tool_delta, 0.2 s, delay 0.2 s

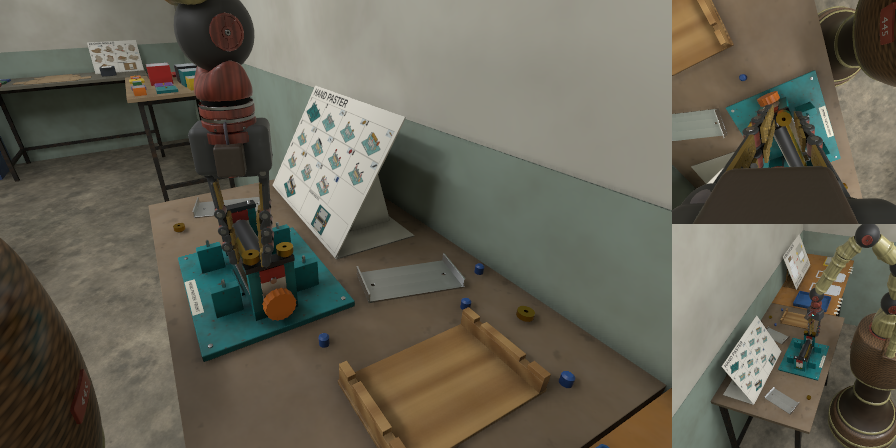R -134 290 457, -1 100 0, -99 -1 -12, 32. Base. Camera 433, -2 49 87, 100 3 0

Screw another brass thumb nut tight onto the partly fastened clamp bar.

R500499500500500399500 B500500500
